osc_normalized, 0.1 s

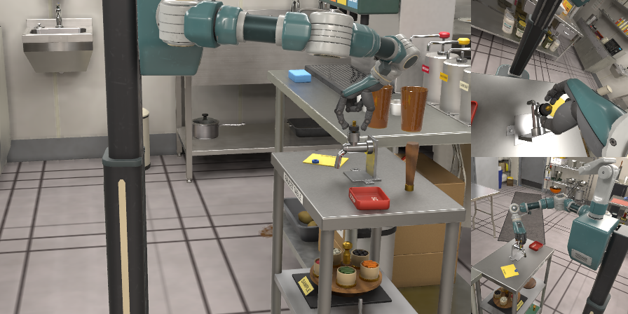R 508 -16 147, -1 -1 -100, -90 43 1, 33, tips 15 23 124, 24 71 125, 6 71 125, -10 41 66, -22 39 59. Base. Camera 115 -1923 652, 4 95 -30, 100 -4 1

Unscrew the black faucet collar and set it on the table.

[0.000, 0.000, 0.000, -0.002, -0.002, -0.332, 0.31, 0.000, 0.000, 0.000, 0.000, 0.000, 0.000, 0.000, 0.000, 0.000, 0.000, 0.000, 0.000, 0.000, 0.000, 0.000, 0.000, 0.000, 0.000]
